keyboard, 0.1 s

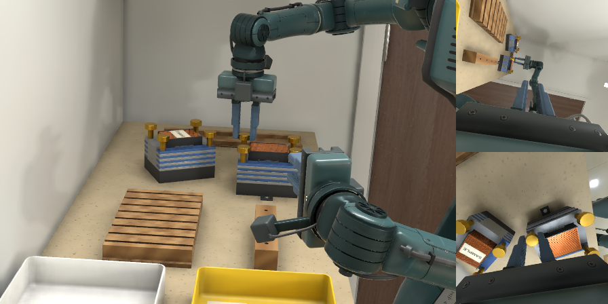R 55 453 1468, 1 100 0, 98 0 -22, 24. L 107 334 931, -23 -1 97, -1 -100 -1, 17. Base. Camera 553, 2 32 95, 100 -5 0

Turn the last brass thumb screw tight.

R> x10
